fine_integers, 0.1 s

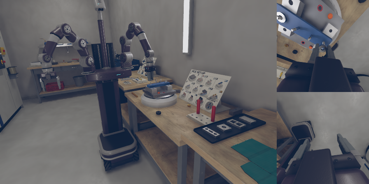R 270 -480 254, 0 0 -100, 0 -100 0, 94. L 329 314 222, 0 1 -100, 39 -92 -1, 26. Base. Camera 1553 -272 537, -89 34 -30, 37 93 -6
26953,-48006,25416,-31404,-4,28,9400,32940,31402,22186,-30694,-6301,28,2623,0,0,0

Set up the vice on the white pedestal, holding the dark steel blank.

26951,-47947,25440,-31409,-1,13,9400,33120,31176,21163,-30753,-6198,-49,1640,-21,0,-1
